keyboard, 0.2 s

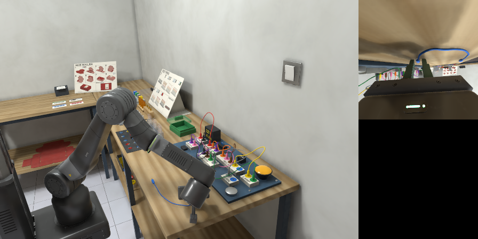R 13 666 860, -1 58 82, -100 0 -2, 20. Base. Camera 1483, -2 38 92, 100 6 0

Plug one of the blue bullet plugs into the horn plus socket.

> a1 f2 w2 x20
